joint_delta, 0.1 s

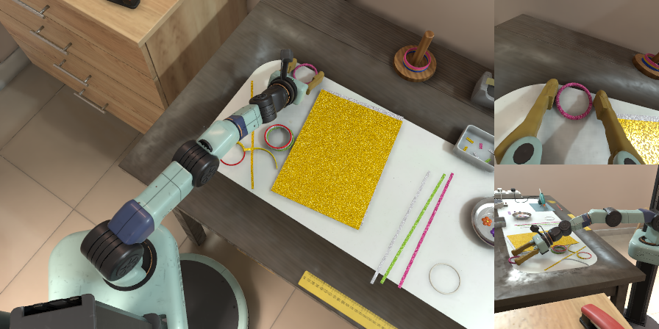R joints 52 78 34 -127 -10 -58, 459 -467 18, 65 -61 -46, -68 -73 1, 61. Torso joints 543. Camera -171 -233 954, 40 -4 -92, -18 -98 -3

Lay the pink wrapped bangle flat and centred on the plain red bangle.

R501487515507501490499
